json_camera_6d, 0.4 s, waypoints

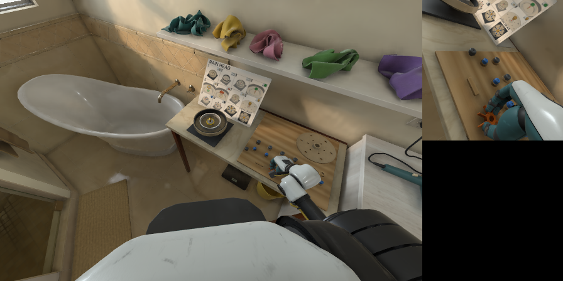R 320 152 720, 0 56 83, 1 -83 56, 16, tips 15 28 124, 23 59 125, 6 61 124, -9 40 60, -21 39 54. Base. Head -6 56. Camera 1549, 0 -57 -82
{"arm": {"position": [0.320, 0.152, 0.720], "rotation": [-1.000, -0.003, 0.005, 0.006, -0.826, 0.563], "gripper": 0.016, "thumb": [0.015, 0.028, 0.124], "index": [0.023, 0.059, 0.125], "middle": [0.006, 0.061, 0.124], "ring": [-0.009, 0.040, 0.060], "little": [-0.021, 0.039, 0.054]}, "base": [0.000, 0.000, 0.000], "head": [-0.105, 0.969]}

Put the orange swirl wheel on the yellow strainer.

{"arm": {"position": [0.270, 0.093, 0.723], "rotation": [-0.992, 0.103, -0.068, -0.123, -0.818, 0.561], "gripper": 0.001, "thumb": [0.017, 0.045, 0.119], "index": [0.022, 0.051, 0.122], "middle": [0.006, 0.054, 0.122], "ring": [-0.009, 0.041, 0.057], "little": [-0.021, 0.040, 0.052]}, "base": [0.000, 0.000, 0.001], "head": [-0.105, 0.969]}
